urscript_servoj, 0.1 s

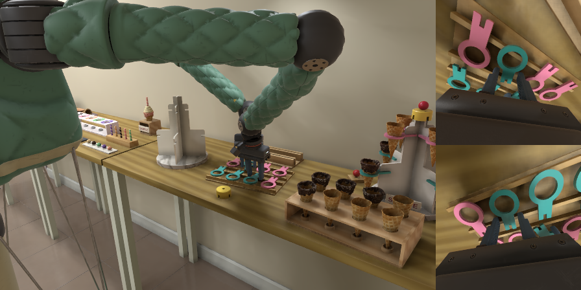R joints 89 46 -124 107 -112 52 -119, 717 -248 32, 14 3 -99, -16 99 1, 39. L joints 91 1 -130 74 -58 50 92, 770 -164 32, -20 -14 -97, 58 -81 0, 38. Torso joints 856. Base. Camera -132 -1004 555, 63 71 -33, 74 -67 -4
servoj([1.5482, 0.8013, -2.1687, 1.8642, -1.9466, 0.9110, -2.0785]) # right
rq_move(164) # right
servoj([1.5859, 0.0213, -2.2639, 1.2862, -1.0183, 0.8792, 1.6076]) # left
rq_move(166) # left
set_torso([0.856])
set_base([0.000, 0.000, 0.0000])

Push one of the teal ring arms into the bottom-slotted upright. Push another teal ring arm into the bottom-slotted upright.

servoj([1.5480, 0.8004, -2.1690, 1.8633, -1.9502, 0.9121, -2.0763]) # right
servoj([1.5880, 0.0213, -2.2671, 1.2903, -1.0231, 0.8729, 1.6124]) # left
